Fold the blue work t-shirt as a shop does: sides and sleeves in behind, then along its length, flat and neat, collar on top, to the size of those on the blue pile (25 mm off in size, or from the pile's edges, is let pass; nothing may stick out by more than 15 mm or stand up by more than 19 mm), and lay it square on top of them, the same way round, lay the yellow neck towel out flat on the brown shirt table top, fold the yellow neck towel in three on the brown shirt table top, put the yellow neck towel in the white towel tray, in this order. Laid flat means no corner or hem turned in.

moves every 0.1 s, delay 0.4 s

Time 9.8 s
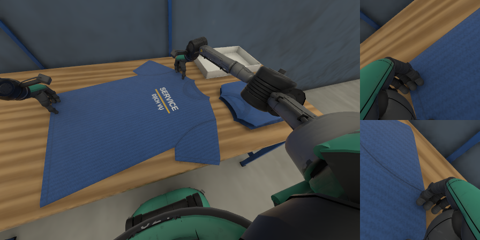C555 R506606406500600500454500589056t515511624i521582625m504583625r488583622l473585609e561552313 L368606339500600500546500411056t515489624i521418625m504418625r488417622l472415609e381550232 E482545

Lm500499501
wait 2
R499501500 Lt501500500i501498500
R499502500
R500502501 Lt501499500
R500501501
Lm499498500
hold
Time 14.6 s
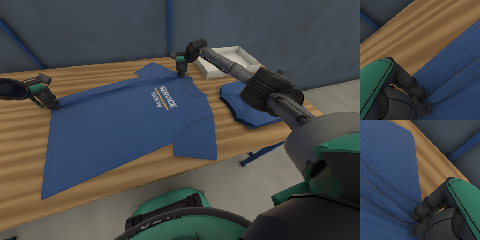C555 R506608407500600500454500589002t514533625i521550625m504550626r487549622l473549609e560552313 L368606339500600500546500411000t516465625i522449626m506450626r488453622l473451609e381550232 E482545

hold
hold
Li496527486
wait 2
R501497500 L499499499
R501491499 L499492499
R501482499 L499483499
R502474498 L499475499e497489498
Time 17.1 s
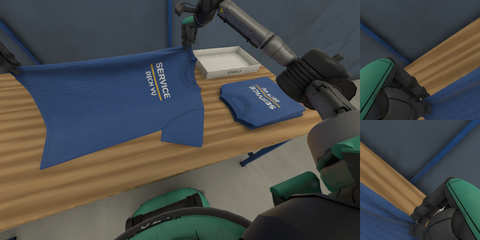C554 R510564400494599513462486591002t514533625i521550625m504551627r487549622l473549609e579540311 L367562342495599512538513408000t516464625i522449626m503450626r488453622l473451609e379538231 E482545

hold
hold
hold
hold
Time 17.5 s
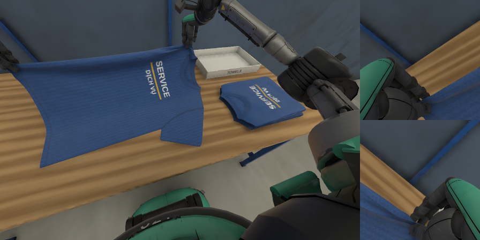C555 R510564400494599513462486592002t514533625i521550625m504551627r487549622l473549609e579540311 L367562342495599513538514409000t516464625i522449626m503450626r488453622l473451609e379538231 E482545

hold
E513490
E538473
E562455
E570449
E555460
hold
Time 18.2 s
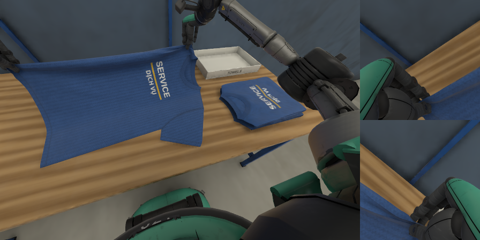C554 R514564399495599513464486592002t514533625i521550625m504551627r487549622l473549609e581540309 L370562345495599513536514408000t515464625i522449626m503450627r488453622l473451609e379538234 E483544

hold
hold
hold
hold
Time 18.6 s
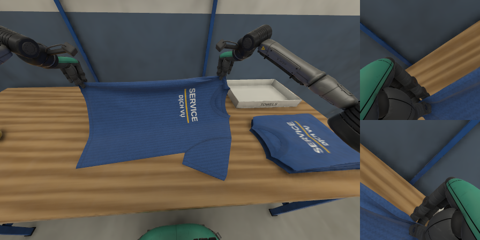C543 R557568388498599514489486598002t514533625i521550625m504551627r487549622l473549609e599544283 L404566372499599514511514402000t515464625i522449626m503450627r488453622l473451609e384542262 E498533

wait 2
R500496500e501494499 L500497499
R500490499e500488498 L500491499e502498500
R501483499501500500500e499482497 L500483499e505495500
R500478498e497477496 L500478498e506489500
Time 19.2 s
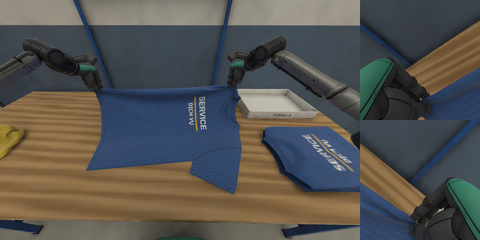C542 R562568386498599514492486599002t514533625i521550625m504551627r487549622l473549609e600544280 L408566375499599514508514401000t515464625i522449626m503450627r488453622l473451609e385542265 E500532

R500475498e495474497 L500475498e507486500
R500473499e495473497 L500473499501500501500e507484501
R500477500e495475497 L500477500e507484500
R500478500e495475497 L499479500500500500500e507483500
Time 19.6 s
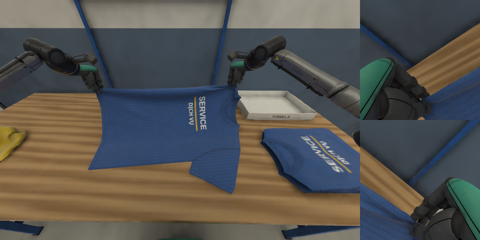C541 R562567387498599514492486599002t514533625i521550625m504551627r487549622l473549609e600541281 L408565376499599514508514401000t515464625i522449626m503450627r488453622l473451609e387544267 E500532

R500479500e495474497 L500478500e507481500
R501479500e495474497 L500479500e506480500
R500479500e495476497 L500480500e506481500
R500479500e496476498 L500479500e506481500
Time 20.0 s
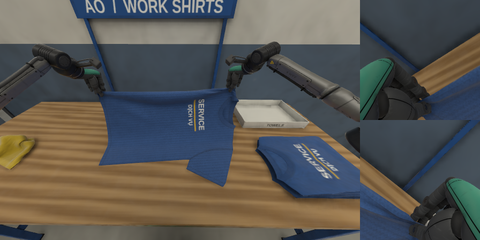C539 R562567392498599514492485599002t514533625i521550625m504551627r487549622l473549609e598540285 L408565381499599515508515401000t515464625i522449626m503450627r488453622l473451609e390548272 E500532

R500479500e496476498 L500479500e506482500
R500479500e496477498 L500480500e506482500
R500480500e496477498 L500480500e506481500
R500480500e496476498 L500480499e506481500
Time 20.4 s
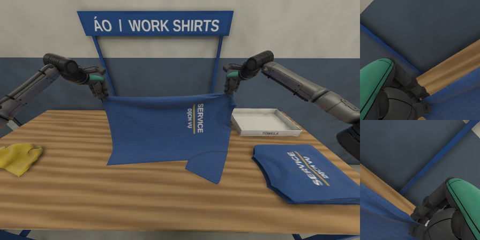C537 R562569396498599514492485599002t514533625i521550625m504551627r487549622l473549609e595540288 L408567385499599515508515401000t515464625i522449626m503450627r488453622l473451609e393550276 E500532

R501479500e496475498 L499478499e506480500
R500479499e496475498 L500478500e507480501
R500480500e496475499 L500480500e507481501
R500482500e496476499 L500483500499500500500e507483501
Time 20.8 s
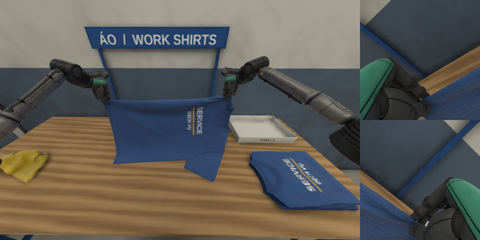C535 R562570399498599514492486599002t514533625i521550625m504551627r487549622l473549609e593540290 L408568388499599515508515401000t515464625i522449626m503450627r488453622l473451609e395553279 E500532

R500487500e498480499 L500488500e506487501
Re499489499 L500494500e504495501
Le503502501
hold
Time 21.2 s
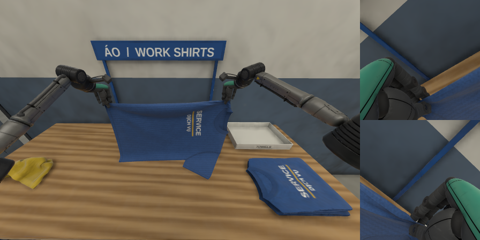C533 R562572402499599514492486599002t514533625i521550625m504551627r487549622l473549609e592541292 L408570391499599514508514401000t515464625i522449626m503450627r488453622l473451609e398556282 E500532

hold
hold
hold
hold
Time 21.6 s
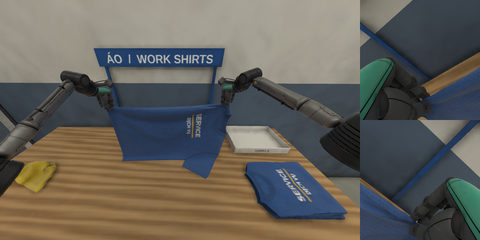C533 R562575403499599514492486599002t514533625i521550625m504551627r487549622l473549609e592542293 L408573392499599514508514401000t515464625i522449626m503450627r488453622l473451609e399559283 E500532

hold
hold
hold
hold
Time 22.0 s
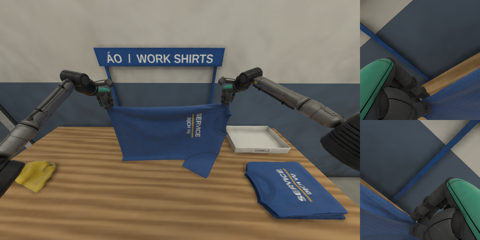C533 R562574403499599514492486599002t514533625i521550625m504551627r487549622l473549609e592542292 L408573392499599514508514401000t515464625i522449626m503450627r488453622l473451609e399559283 E500532

hold
hold
R500498500499500500500
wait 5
R501499499
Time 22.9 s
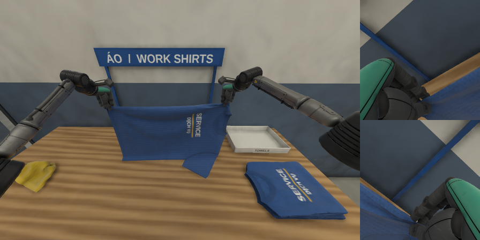C533 R562574403499599513492486599002t514533625i521550625m504551627r487549622l473549609e591542293 L408572392499599514508514401000t515464625i522449626m503450627r488453622l473451609e399559283 E500532

R502499499 L502499499 B500502500
R505499498 L504499499 B501504500
R507499498 L506499498 B502507500
R508499498 L508500498 B502509500
R509500498 L510500498 B502511500
R511499497 L512500497 B503513500
R514499496 L513499496 B504514500
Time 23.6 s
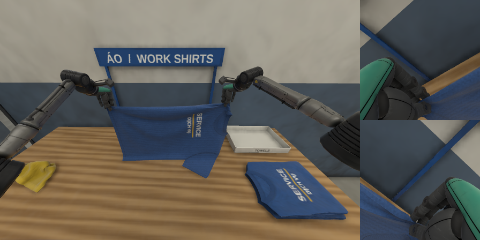C533 R563574403499599514492486599002t514533625i521550625m504551627r487549622l473549609e592542292 L409572392499599514508514401000t515464625i522449626m503450627r488453622l473451609e399559283 E500532

R515499496 L514499496 B503515500
R514500497 L514500496 B503515500
R514499496 L514499496 B503514500
R513498496 L513498496 B503513500
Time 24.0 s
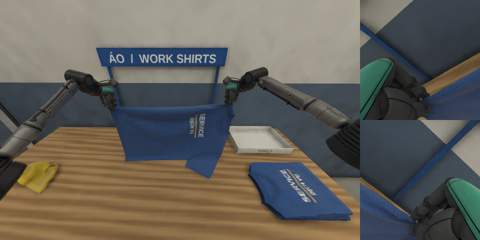C533 R568574402498599514492486599002t514533625i521550625m504551627r487549622l473549609e594542291 L414572391499599514508514401000t515464625i522449626m503450627r488453622l473451609e399560283 E500532

R513499497 L512499497 B503512500
R510500497 L510499497 B502510500
R507499498 L507499498 B502507500
R505499498 L505499499 B501505500
